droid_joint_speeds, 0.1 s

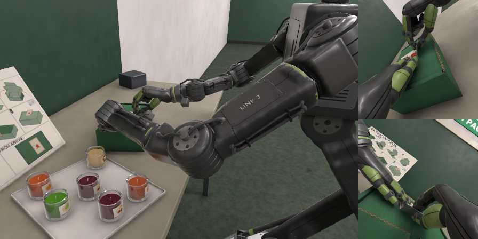R joints 39 32 -67 104 -26 -51 80, 572 -62 881, 64 15 -75, 74 14 66, 0, tips 15 41 124, 23 53 125, 7 54 126, -10 43 56, -22 42 51. L joints 50 24 -56 66 87 -46 -47, 585 49 815, 11 -24 -96, -43 87 -26, 32, tips 55 -104 75, 27 -145 95, 4 -157 97, -17 -147 94, -40 -122 85. Torso joints 421. Base. Camera 203 758 1257, 22 -88 -42, -97 -26 2

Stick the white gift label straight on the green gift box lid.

[0.01, 0.00, 0.00, 0.02, 0.02, -0.01, -0.02, 1.00, 0.000, -0.031, 0.007, 0.001, 0.022, 0.006, 0.001, 0.022, 0.006, 0.000, 0.000, 0.000, 0.000, 0.000, 0.000, 0.00, 0.00, 0.00, 0.01, 0.00, 0.00, 0.00, 0.82, 0.000, 0.000, 0.000, 0.000, 0.000, 0.000, 0.000, 0.000, 0.000, 0.000, 0.000, 0.000, 0.000, 0.000, 0.000, 0.000, 0.000, 0.000, 0.00]
